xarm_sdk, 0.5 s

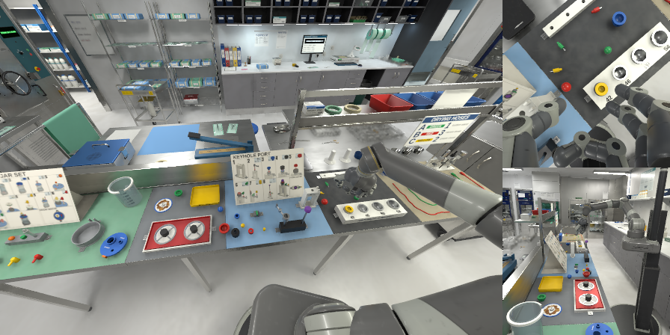R 625 -179 214, 30 -12 -95, -40 -92 -1, 64, tips 0 -45 176, 30 54 178, 0 43 179, -30 -25 119. Base. Camera 21 174 838, 71 15 -68, 21 -98 0
arm.set_servo_cartesian([624.6, -179.5, 214.4, -179.1, -19.0, -24.0])
arm.set_gripper_position(358)
arm.move_thumb(0.0, -44.7, 175.8)
arm.move_index(30.3, 54.0, 178.5)
arm.move_middle(0.0, 42.8, 178.5)
arm.move_ring(-30.3, -25.1, 118.7)
base.move(0.0, 0.0, 0.0)

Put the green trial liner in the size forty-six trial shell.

arm.set_servo_cartesian([615.0, -53.7, 217.7, -178.7, -20.1, -16.0])
arm.set_gripper_position(360)
arm.move_thumb(0.0, -44.6, 176.4)
arm.move_index(30.3, 54.4, 178.5)
arm.move_middle(0.0, 43.2, 178.5)
arm.move_ring(-30.3, -25.0, 118.6)
